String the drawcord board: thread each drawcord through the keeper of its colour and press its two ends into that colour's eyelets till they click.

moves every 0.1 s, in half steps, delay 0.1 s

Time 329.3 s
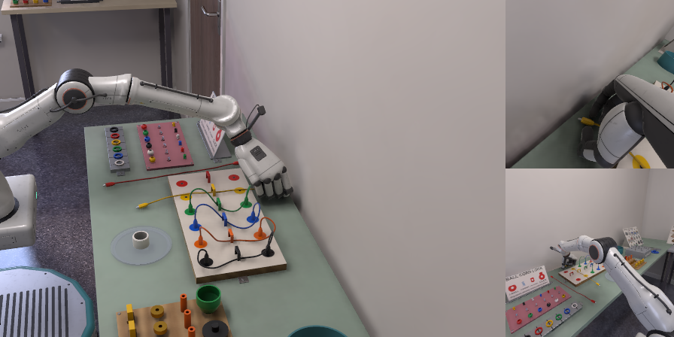C532 R526752617523596518563500422009t525545655i525589657m509561605r486557594l469555585e387674613

R498500501500498500500t500504500i501495500
Rt499503500i500495500
Ri500495500
R499500498t499502500i500495500
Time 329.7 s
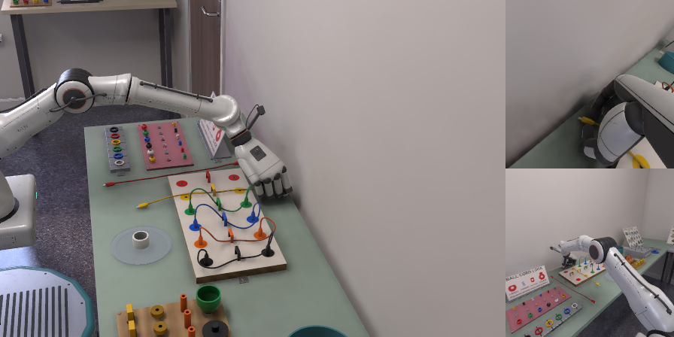C532 R526753617523596518563500423002t525549654i526583657m509561605r486557594l469555585e386673613

Rt500503500i501495500
Rt500501499i500498499
Rt501507497i501493496m500500497r500500497l501501497
Rt501512494i502489493m500499495r500500496l501501496
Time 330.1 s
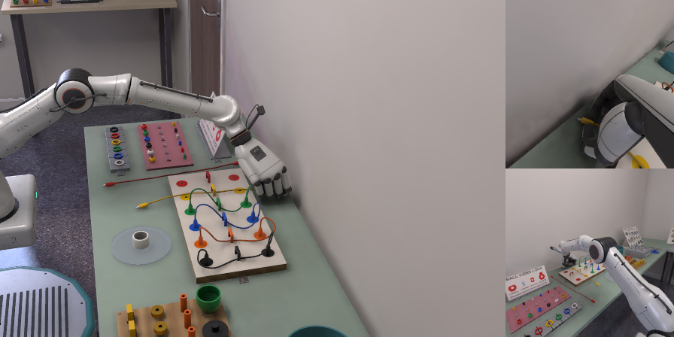C532 R526753617523596518563500423000t524550654i526580657m509561605r486557594l469555585e386673613

R498494499t502513494i503488493r500500496
R500486500t501512495i502488494m500500495r500500496l501501496
R498474501500498500500t501507498i501493497m500500495r500500496
R493468502497494503500t501505498i501495498m500500496r500501496l501501497
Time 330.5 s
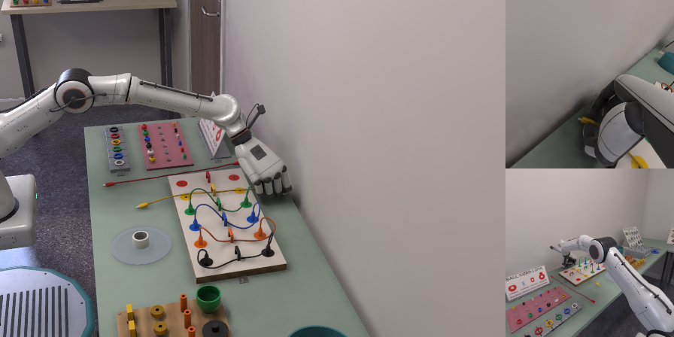C532 R526751617522596518564500423000t524551653i526579656m509561598r486557588l470557579e386673613

R489466503493484508500m500500496r500501496l500501497
R481470507486470512500m500500496r500501496l500501497
R475472507481458515500t501506498i500494497m500501496r500501496l500501497
R472474510476452518500m500501497l500501497
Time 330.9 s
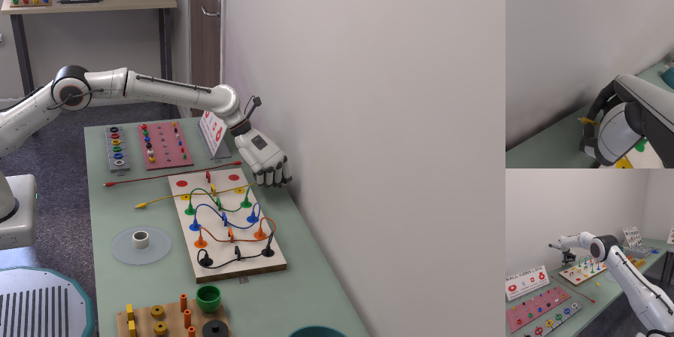C532 R522744618511599511579499438000t524551654i527579656m509561592r486558582l470558575e384670613

R469476512474450517500t501508497i501492496m500502498r499502498
R469476513473448513500t502510496i502491496m500502498r499502498
R469478512470450510500t502511495i502490495
R469480507469454507500t502512494i502488494r500501499
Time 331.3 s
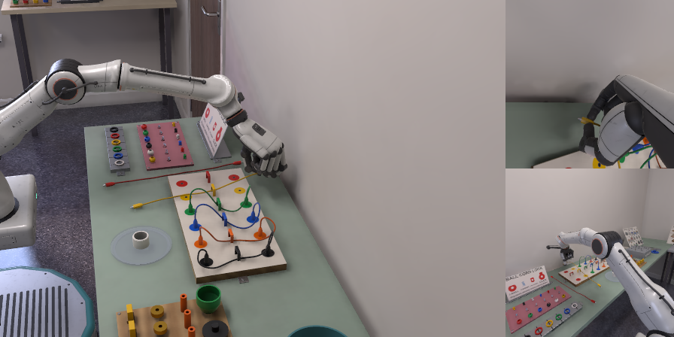C532 R515739620500600491596497473000t525551654i526579656m509564589r486560580l469559573e380665613

R468484503465456506500t502514494i502487493
R468488496461458503500
R467494492461462498500t501512495i502489494
R467496484457466495500t501510496i502490495l500501499
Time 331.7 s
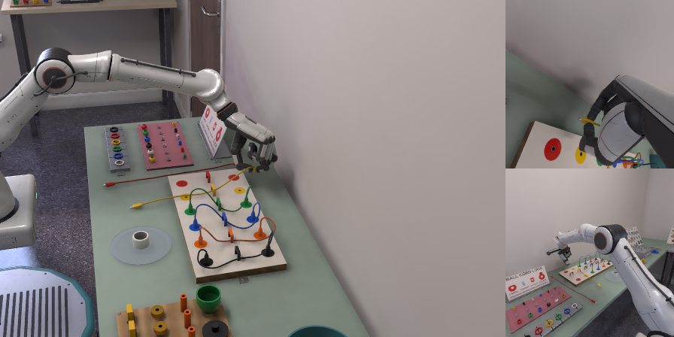C532 R509737618506592462600496506000t524552654i526579656m509564589r486561580l469559573e372657614

R470500481460472494500t501506497i501494497m500500499r499501499
R478502483466480494500t501505498
R482502484473486494500t501507497i501493497
R484502485475488494500t501507497i501494497
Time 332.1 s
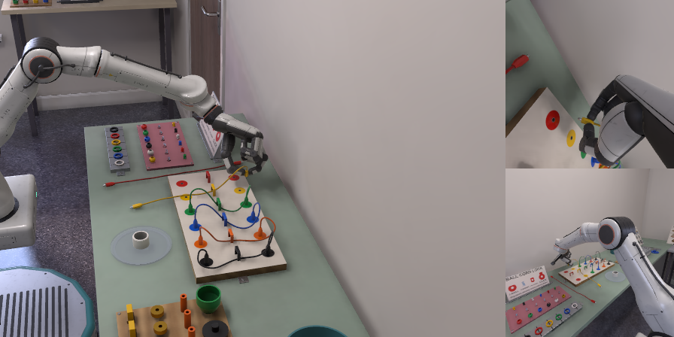C532 R505736613518580443597495523000t524551654i526579656m509564588r485561579l468560572e367653615

R484504485477488493500t501506497m500500501
R484504485478488491500t501507497i501493496
R482504484478488491500i501494497
R484502485476488491500t502508497i502492496
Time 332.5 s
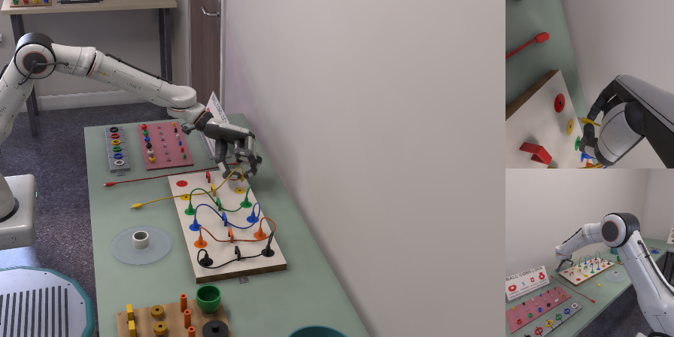C532 R502737609529566431594494534000t524551654i526579656m509564589r485561579l468560572e362649615

R487506488481490492500t502510496i502491495
R492512491489494497500t502511495i502490494
R495510494t501510496i501490495
R497506497498500499500t501505498i501495498m500500499
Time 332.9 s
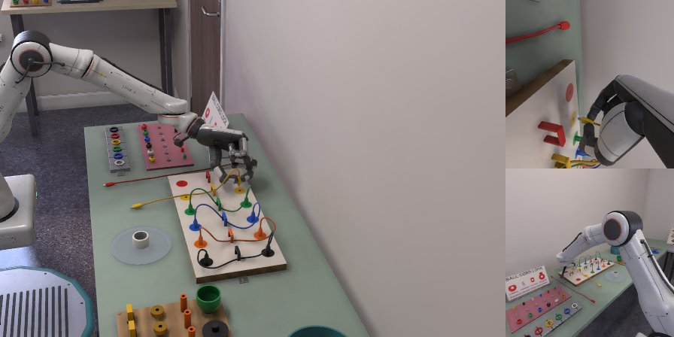C532 R500739607535558426592495540000t525551654i526579656m509564589r485561579l468560572e361649615

hold
hold
hold
R501500498
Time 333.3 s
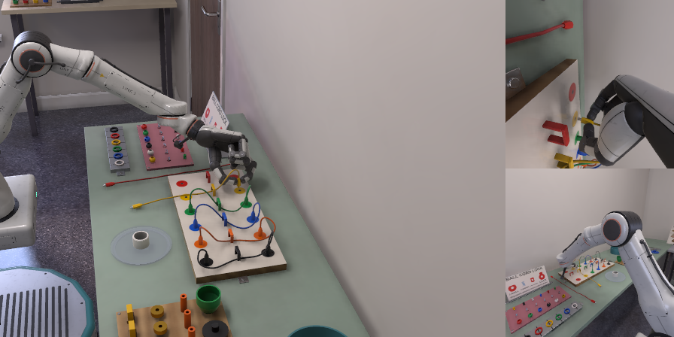C532 R500739607536557426592494540000t525551654i527579657m509564588r485561579l468560572e361649615

R501502496
R502504494
R502504492
R504504493
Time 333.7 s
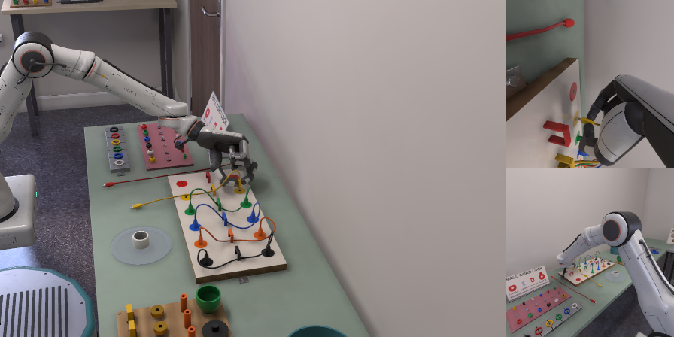C532 R501740606535557426592494540000t525551654i527579657m509564588r485561579l468560572e362649615

R504502495
R503502497
R503500497
R504500495
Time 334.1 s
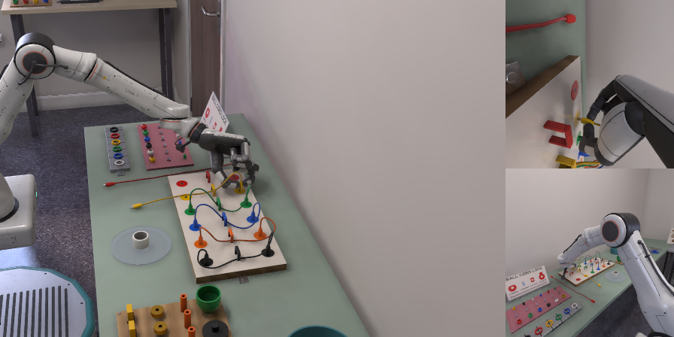C532 R502741605535557426592494540000t525551654i527579657m509564588r485561579l468560572e363650615

R504502495
R501502498
Rt502507497i501493496m500500501l501499501
R495502503t502509496i501491495
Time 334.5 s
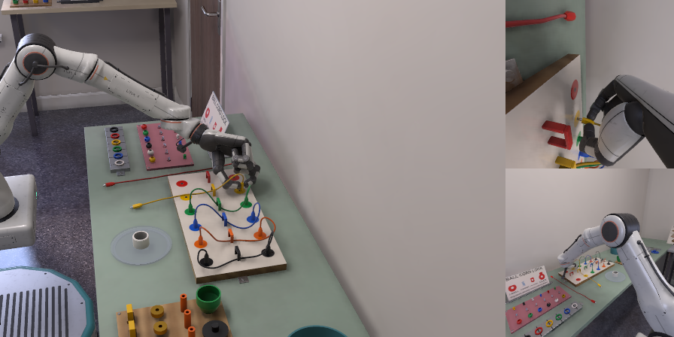C532 R503741605535557426592494540000t524551654i527579656m509564588r485561579l468560572e363650615

R493502504t502510496i501490495
R493502504t503512495i502489494
R493502502t503513495i502488494
Rt503514494i502487493
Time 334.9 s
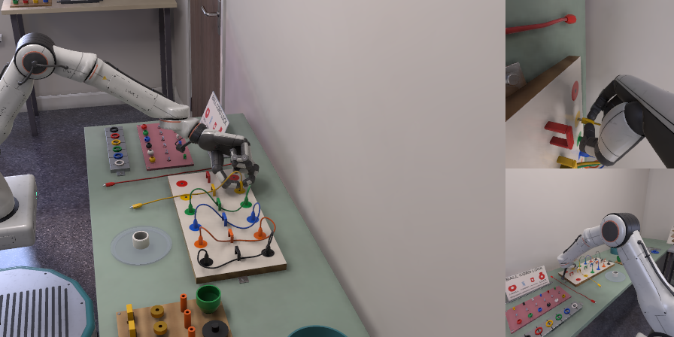C532 R502741605536557426592494540000t524552654i526579656m509564589r485561579l469559572e363650615

Rt503513494
Rt503512495i502488494
Rt503513494i503487493
Rt503516492i503484491
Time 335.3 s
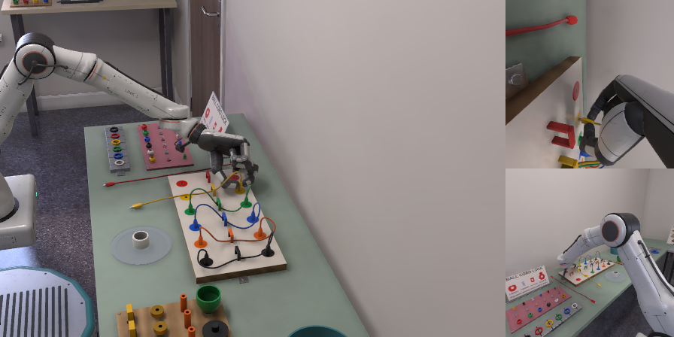C532 R501741606536557426592494540000t524552654i526579656m509564589r485561579l469559572e363650615

R498500501t505523488i505478486
R495502503
R495504503t505524488i505477486
R495506503t505525487i505476485
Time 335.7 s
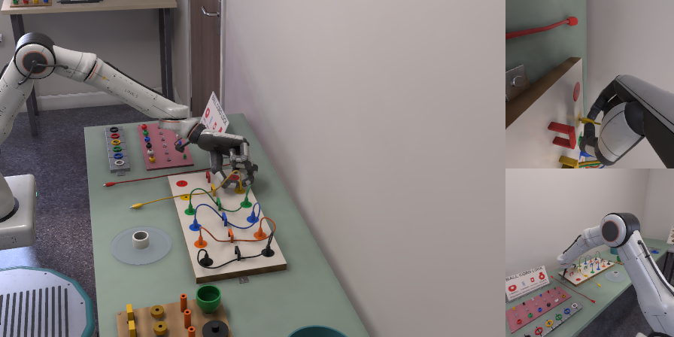C532 R501741606536557426592494540000t524553653i526579656m509564589r485561579l469559572e363650615

R494510500
R494514500t505524487
R494518498
R492520498
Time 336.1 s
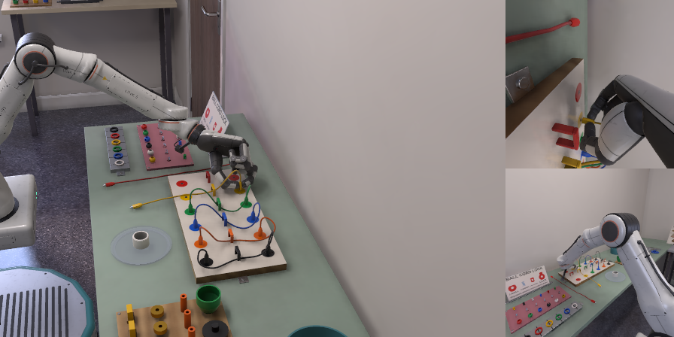C532 R501742606536557426592494540000t523553653i526579656m509564589r485561579l469559572e363650615

R490522497
R492520498
R490520499
R489520501
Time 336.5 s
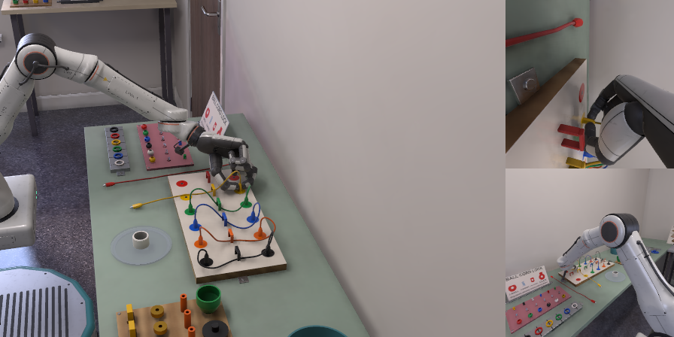C532 R501744606536557426592493539000t523554653i526580656m509564589r485561579l469559572e363650615

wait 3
R490518497
hold
hold
R494506498t503512494i503486493
R498496499500500500500t500499500i500499500l500500501
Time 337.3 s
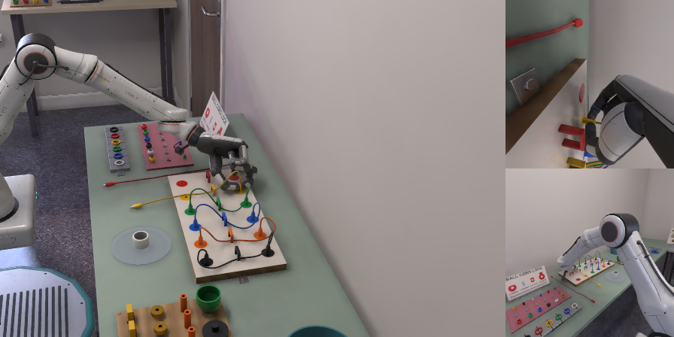C532 R501744606536558426592493539000t522554653i526580656m509564589r485561579l469559572e363650615

R498496499i499500500l500500501
R498496499t500499500i499501500l501500500
Rt500499499i500501499l501500500
Rt500498499i500502499
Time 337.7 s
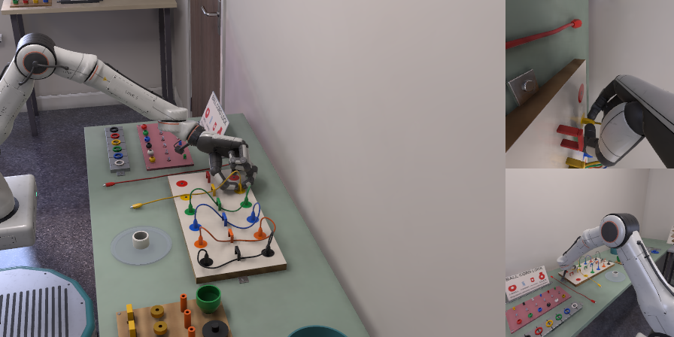C532 R501743606536558427592493539000t522551654i526582657m509564589r485561579l468559573e363650615

Rt501491501i499508499m500499506r501497504l501498503
Rt502493501i499509499m500499508r500498504
Ri499505500m500500508r500497509l501498508
Rt501499501m499500508r500500506l500499505
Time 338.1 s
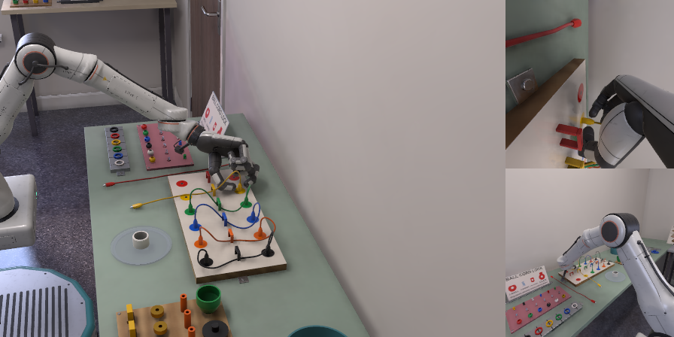C532 R501743606536557426592493539012t524544654i525591656m509563597r486558585l469557577e363650615

Ri500499501m499499507r500499504l501499503
R496490505m500500503r500500503l501500502
R492480512i500499500m500500503r500500503l501500502
R487466521502496501500r500500503l501500502
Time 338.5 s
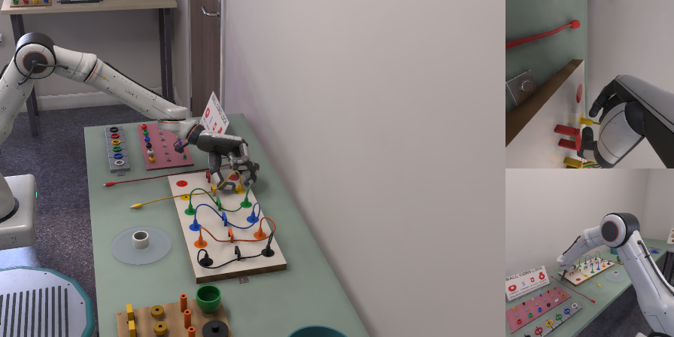C532 R500741608536557426592493539012t524543655i525590657m509562603r486558591l469556582e362649615

R484458526508492502500r500500503l500500502
R479452527515484507500m500500501r500499502l500500502
R475450526519476512500
R480458517519476512500
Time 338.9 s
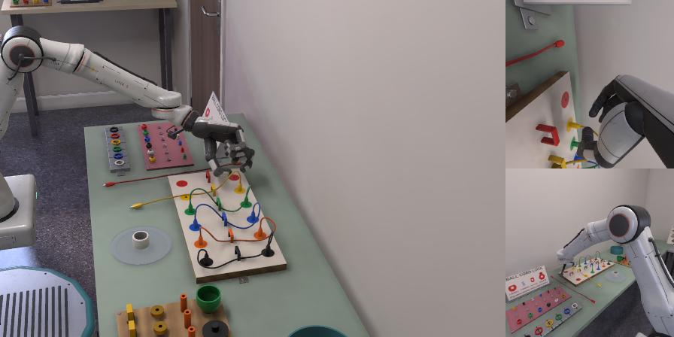C532 R496732614541565436587494550012t524543655i525590657m509562605r486557593l469556584e352644612

R487474509515484507500
R489490501511490505500
R490492499508492507500
R490490499506492506500
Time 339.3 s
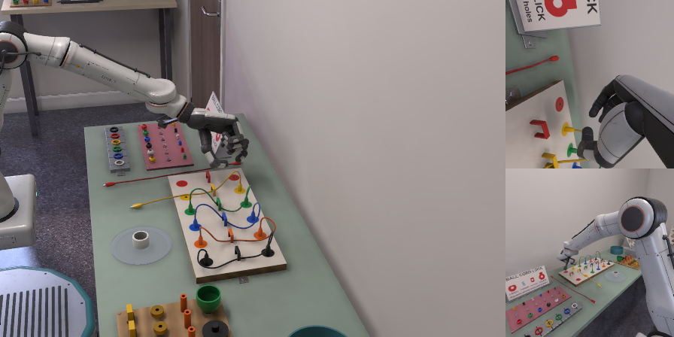C532 R494728616544572446581493558012t524543655i525590657m509562605r486557593l469556584e347641609

R490490499507492504500
R490490499507492504500
R492492500505494504500
R494496500503496503500
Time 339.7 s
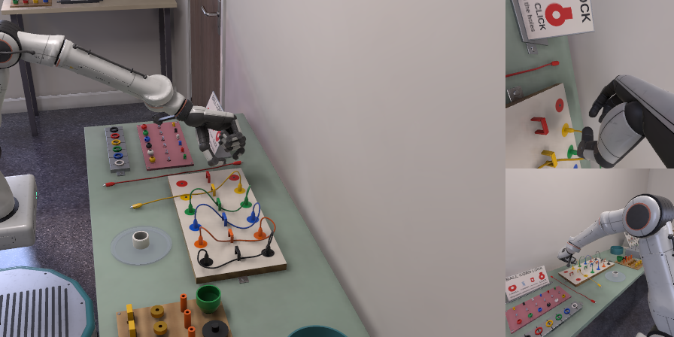C532 R492727617545575452578493562012t524543655i525590657m509562605r486557593l469556584e345640608

R494496500504496501500
R494494500504496501500
R494494498503496503500
R494494500503496503500
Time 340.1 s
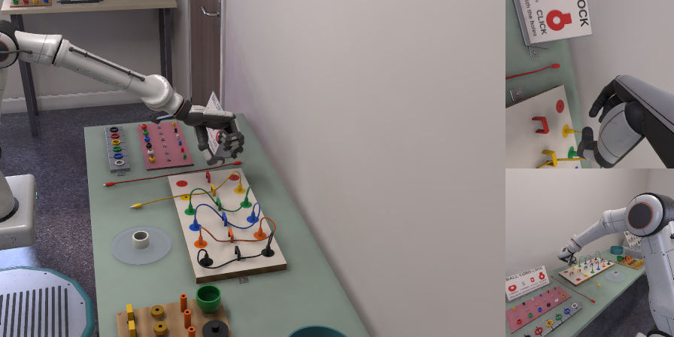C532 R492726617545577455576493564012t524543655i525590657m509562605r486557593l469556584e344640607

R494494500503496503500
R492496498505494504500
R491498495505494504500
R489498495503494503500
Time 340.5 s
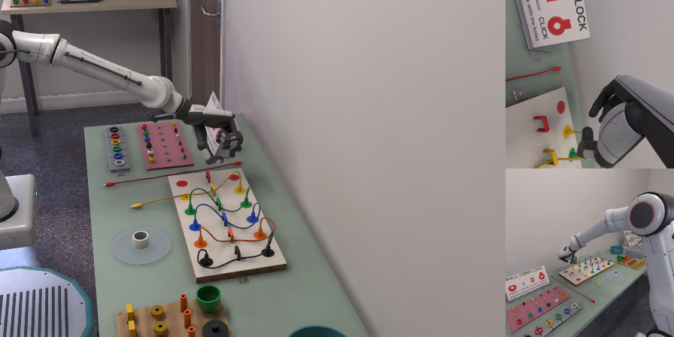C532 R490726617545580459574493567012t524543655i525590657m509562605r486557593l469556584e343639606

R490498497503494503500
R488498492505494506500
R485498489506492506500
R482496490508490507500
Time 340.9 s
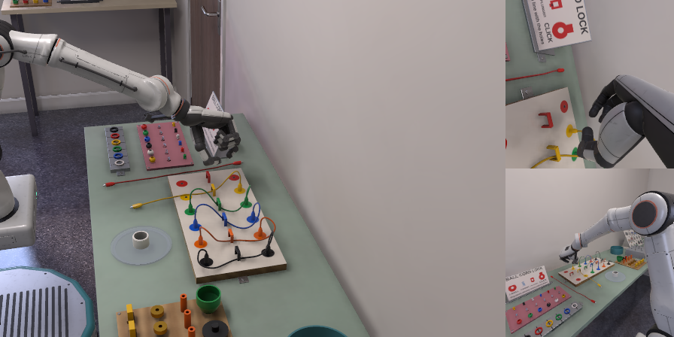C532 R488726616544582463571494570012t524543655i525590657m509562605r486557593l469556584e342639605

R481496492508488509500
R484496491508488509500
R484496491506488508500
R479498487508486509500
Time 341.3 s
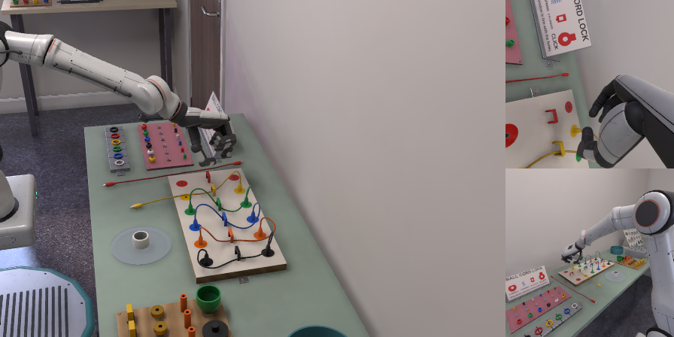C532 R484725615542586472564493577012t524543655i525590657m509562605r486557593l469556584e341638603

R470498482510482514500
R465498479514478517500
R465500479513478519500l501499501
R467500479511478520500
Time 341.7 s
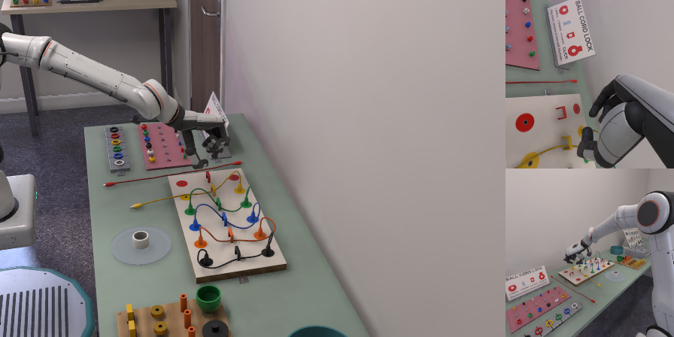C532 R477725612536592486552492585012t524543655i525590657m509562605r486557593l469556584e342639599

R465500479509478519500
R465502479509478519500
R465502479508478521500
R465500479508478523500
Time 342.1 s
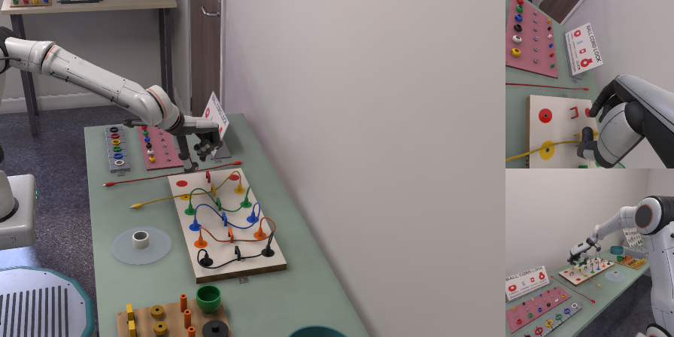C532 R469726608525597498537492593012t524543655i525590657m509562605r486557594l470555585e347641596

R465500479508478523500
R465502479506478523500
R465502479504478522500
R464502481503478524500
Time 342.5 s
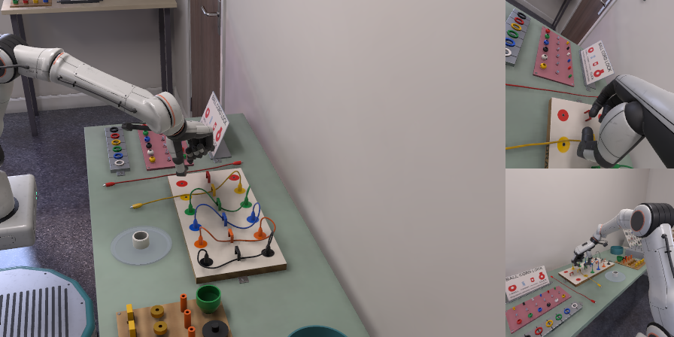C532 R462726605513599505523492597012t524543655i525590657m509562605r486557594l470555585e352644593

R464502481503478524500
R466504481501478523500
R464502481499478525500
R455504476498472529500
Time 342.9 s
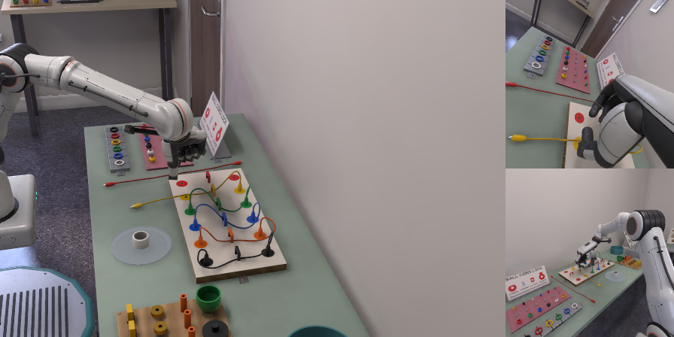C532 R453726600494600508506493600012t524543655i525590657m509562605r486557594l470555585e361649589

R444508470497464537500
R455508476497472530500
R478506489497488518500
hold
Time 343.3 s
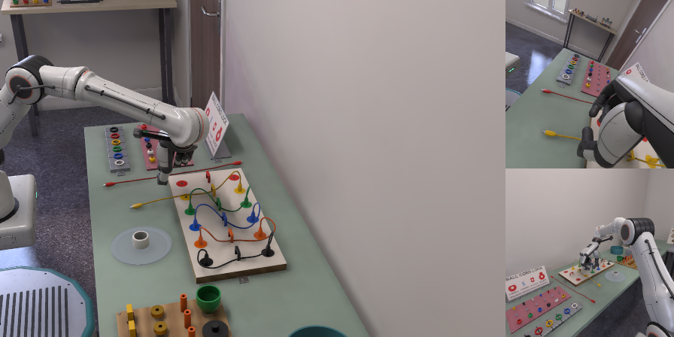C532 R443727596476597504488493599012t524543655i525590657m509562605r486557593l470555585e369655587

hold
hold
hold
hold
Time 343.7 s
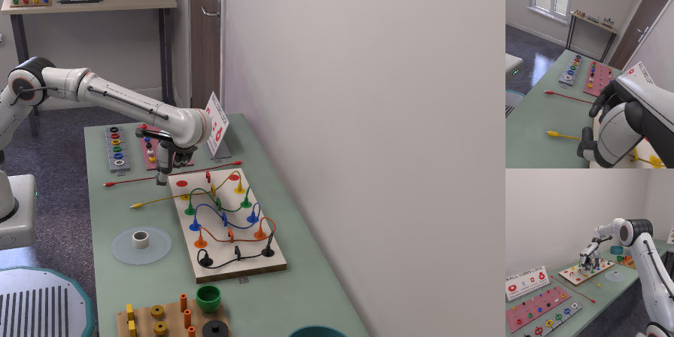C532 R443728596475597503488494599012t524543655i525590657m509562605r486557593l470555585e370656587

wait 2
R489534497494494505500
R481568492491490508500
R487572496492492506500
R494554498494498500500
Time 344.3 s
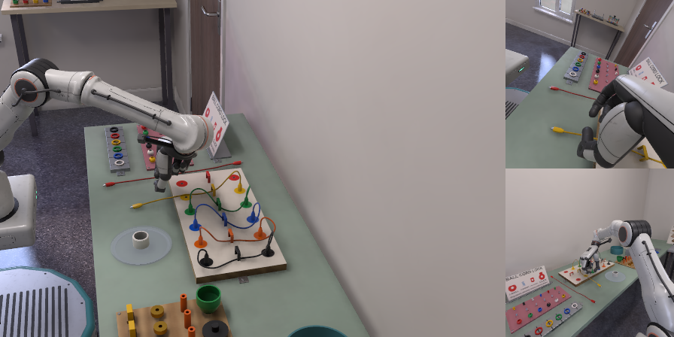C532 R441735595471596499484496599012t524543655i525590657m509562605r486557593l470555585e371657588

R496530499496500499500
hold
hold
R499498502
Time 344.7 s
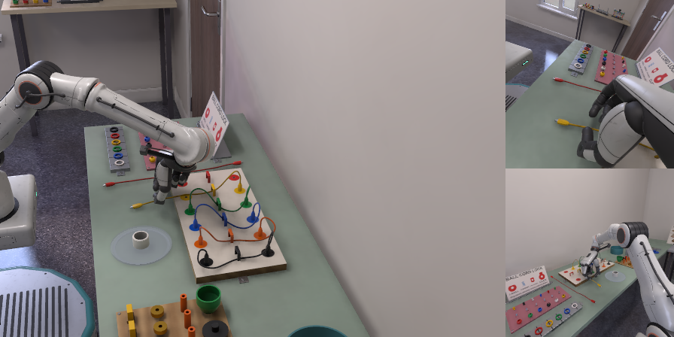C532 R441743594470595496483499599012t524543655i525590657m509562605r486557593l470555585e373658588

R498500501
R489502497498498499500
R477506493498496499500
R463512491499494502500
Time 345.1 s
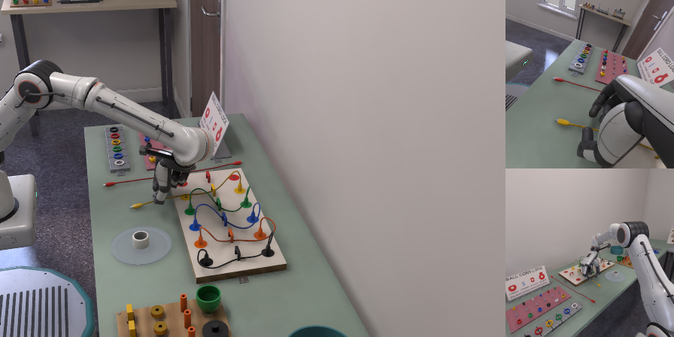C532 R439744594471596495482500598012t524543655i525590657m509562605r486557593l470555585e371657588

R455518488499492502500
R458520487499492502500
R467520490499494502500
R478522495501496502500
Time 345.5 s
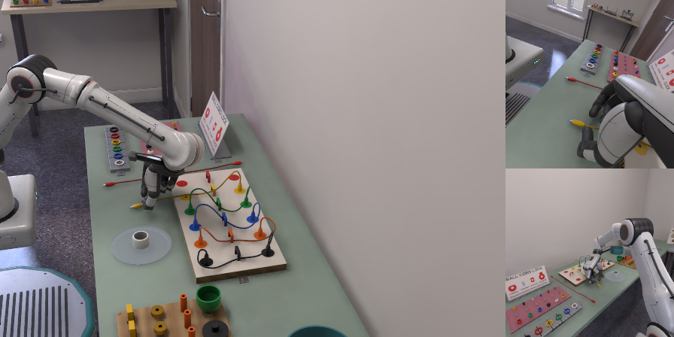C532 R432747591471595493477501597012t524543655i525590657m509562605r486557593l470555585e368654588

R487522500
R495518503500498500500
R498512501
hold
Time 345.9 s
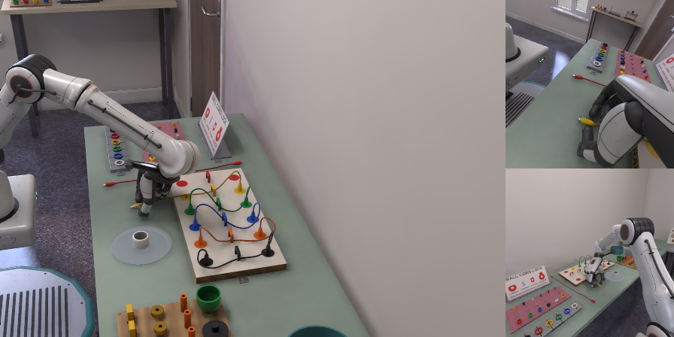C532 R429753591470595492475500597011t524543655i525590657m509562605r486557593l470555585e369655588

hold
Rt500502500i500497500
Rt500504500i501495500
Rt500504500
Rt500503500i501495500
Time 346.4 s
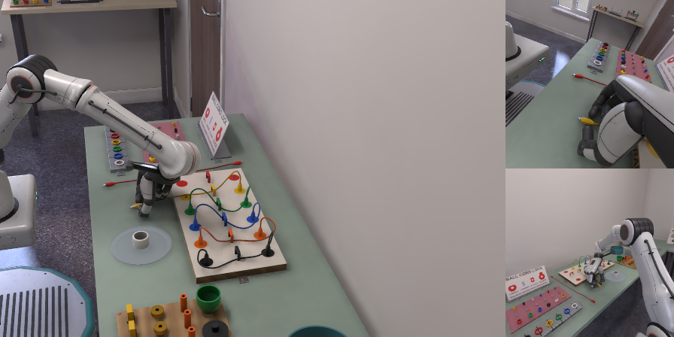C532 R429753591470595492475500597006t525547654i526586656m509562605r486557593l470555585e369655588

Rt500502500i500495500
Rt500502500i500495500
Rt499503500i500495500
Rt499503500i500495500
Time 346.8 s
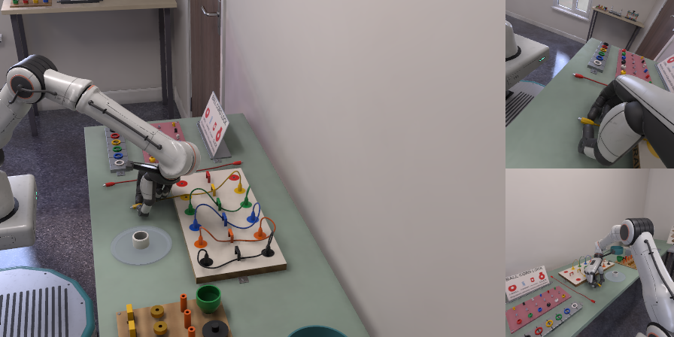C532 R429753591470595492475500597001t525549654i526581657m509562605r486557593l470555585e369655588

Rt500499500i500499500
Rt501504498i501495497m500500498r500500498l500501498
Rt501510495i502490494m500500495r500500496l501500496
Rt502514494i503487493r500500496l501501496
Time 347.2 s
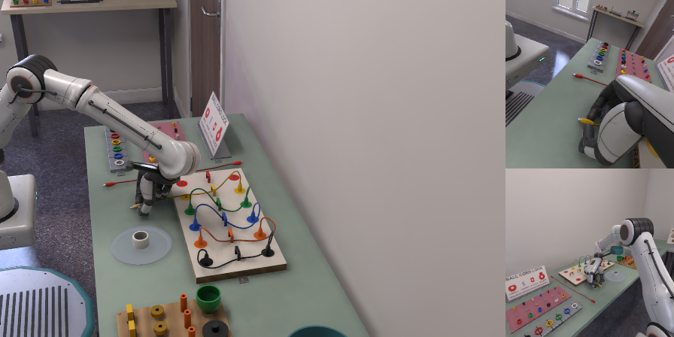C532 R429753591470595492475500597000t525550654i526579656m509562602r486557591l470556583e369655588

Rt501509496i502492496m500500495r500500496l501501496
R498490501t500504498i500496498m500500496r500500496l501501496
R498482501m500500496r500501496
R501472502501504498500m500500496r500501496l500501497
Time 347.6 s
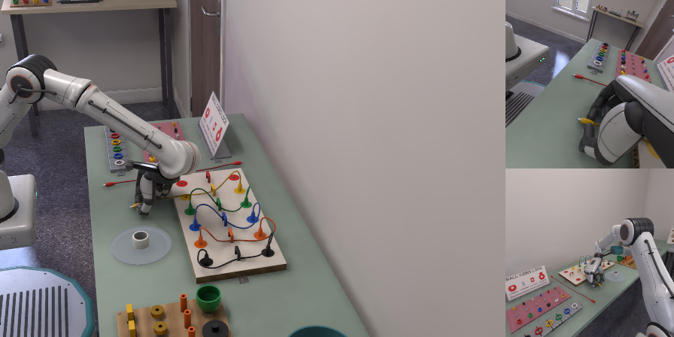C532 R429751591470595492475500597000t524550654i526579656m509562597r486557586l470557578e368654588

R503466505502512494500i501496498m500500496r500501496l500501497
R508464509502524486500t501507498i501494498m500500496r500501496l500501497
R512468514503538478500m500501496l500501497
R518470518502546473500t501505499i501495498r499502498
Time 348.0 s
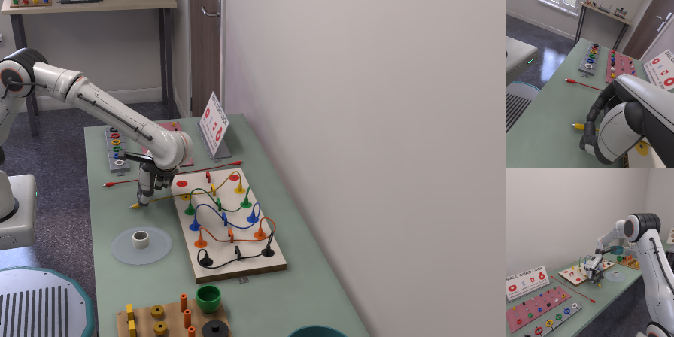C532 R431745593476597497488500599000t525555652i527574654m509562592r486558582l470558574e363651589

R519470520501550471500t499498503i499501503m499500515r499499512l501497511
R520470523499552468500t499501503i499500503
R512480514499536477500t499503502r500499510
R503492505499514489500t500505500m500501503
